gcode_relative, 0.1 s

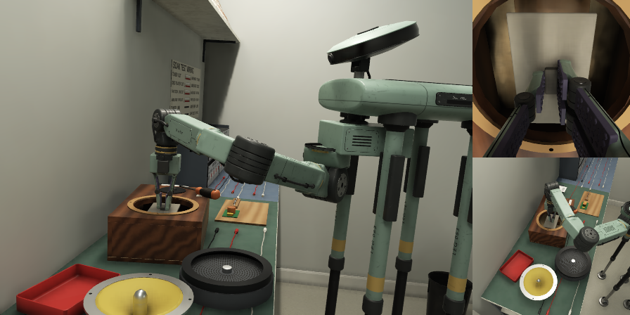R 691 -62 133, 1 -1 -100, -100 10 -1, 13. Base. Camera 618 1108 462, -11 -98 -15, -99 10 7

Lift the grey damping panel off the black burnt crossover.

G91 G1 X2.8 Y-7.1 Z16.5 A0.0 B0.0 C0.0 S6.9
